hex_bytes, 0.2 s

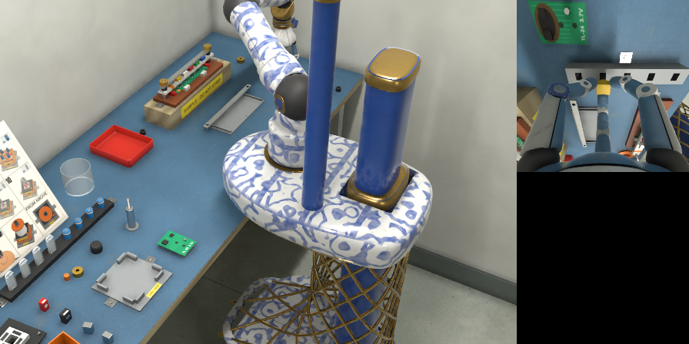R 76 1204 1974, 0 100 0, 51 0 -86, 21, tips 0 -18 147, 17 10 147, -15 8 146. Base. Camera 1275, 0 64 77, 100 0 0

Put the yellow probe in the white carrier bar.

7578F56F38048017E5F5A800800800800800800800800800800800800
